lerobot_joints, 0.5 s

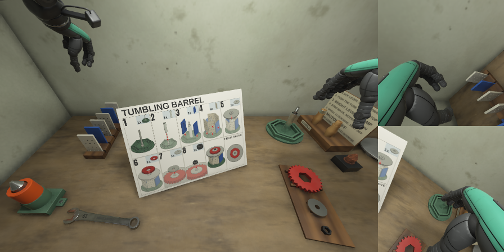R joints 141 94 -107 124 85 -84 31, 409 -356 306, 0 0 -100, 100 0 0, 96, tips 15 -12 123, 21 106 124, 4 106 125, -13 107 122, -28 104 102. L joints 129 50 -111 80 77 -74 22, 617 356 341, 1 35 -94, -100 1 -1, 38, tips 15 -20 124, 23 -73 125, 6 -73 125, -10 -40 66, -21 -39 59. Torso joints 283. Base. Head 0 36. Camera 124 0 496, 76 0 -65, 0 -100 0
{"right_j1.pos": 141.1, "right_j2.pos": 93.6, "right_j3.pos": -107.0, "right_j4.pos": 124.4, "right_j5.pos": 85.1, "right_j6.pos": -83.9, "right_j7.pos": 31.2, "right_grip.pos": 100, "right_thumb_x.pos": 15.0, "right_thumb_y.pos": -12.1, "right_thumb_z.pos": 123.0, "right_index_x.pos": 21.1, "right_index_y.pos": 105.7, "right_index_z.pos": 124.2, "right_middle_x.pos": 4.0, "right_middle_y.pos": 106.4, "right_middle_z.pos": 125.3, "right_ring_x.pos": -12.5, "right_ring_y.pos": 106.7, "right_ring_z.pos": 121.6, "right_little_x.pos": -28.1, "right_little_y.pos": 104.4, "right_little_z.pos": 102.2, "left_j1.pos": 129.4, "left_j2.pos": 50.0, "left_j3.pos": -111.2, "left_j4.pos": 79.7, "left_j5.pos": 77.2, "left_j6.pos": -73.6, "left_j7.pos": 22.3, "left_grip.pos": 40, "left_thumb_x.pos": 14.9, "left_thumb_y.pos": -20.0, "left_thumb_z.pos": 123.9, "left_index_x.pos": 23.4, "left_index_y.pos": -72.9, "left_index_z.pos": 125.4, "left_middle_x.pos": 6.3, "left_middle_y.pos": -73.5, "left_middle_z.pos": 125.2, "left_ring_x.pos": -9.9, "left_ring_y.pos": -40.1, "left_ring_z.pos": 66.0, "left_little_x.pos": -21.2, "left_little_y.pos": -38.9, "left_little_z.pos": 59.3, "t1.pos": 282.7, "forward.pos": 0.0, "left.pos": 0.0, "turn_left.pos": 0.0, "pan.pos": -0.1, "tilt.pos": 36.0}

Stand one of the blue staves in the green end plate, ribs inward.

{"right_j1.pos": 141.1, "right_j2.pos": 93.6, "right_j3.pos": -106.9, "right_j4.pos": 124.4, "right_j5.pos": 85.1, "right_j6.pos": -83.9, "right_j7.pos": 31.2, "right_grip.pos": 100, "right_thumb_x.pos": 14.9, "right_thumb_y.pos": -12.0, "right_thumb_z.pos": 123.1, "right_index_x.pos": 21.1, "right_index_y.pos": 105.6, "right_index_z.pos": 124.2, "right_middle_x.pos": 3.9, "right_middle_y.pos": 106.3, "right_middle_z.pos": 125.3, "right_ring_x.pos": -12.6, "right_ring_y.pos": 106.7, "right_ring_z.pos": 121.6, "right_little_x.pos": -28.2, "right_little_y.pos": 104.3, "right_little_z.pos": 102.2, "left_j1.pos": 118.3, "left_j2.pos": 46.2, "left_j3.pos": -114.1, "left_j4.pos": 70.2, "left_j5.pos": 74.9, "left_j6.pos": -61.0, "left_j7.pos": 22.1, "left_grip.pos": 23, "left_thumb_x.pos": 15.0, "left_thumb_y.pos": -28.1, "left_thumb_z.pos": 124.0, "left_index_x.pos": 23.5, "left_index_y.pos": -65.3, "left_index_z.pos": 125.4, "left_middle_x.pos": 6.3, "left_middle_y.pos": -64.6, "left_middle_z.pos": 125.2, "left_ring_x.pos": -10.0, "left_ring_y.pos": -40.7, "left_ring_z.pos": 65.6, "left_little_x.pos": -21.1, "left_little_y.pos": -39.6, "left_little_z.pos": 58.5, "t1.pos": 282.7, "forward.pos": 0.0, "left.pos": 0.0, "turn_left.pos": 0.0, "pan.pos": -0.1, "tilt.pos": 36.0}
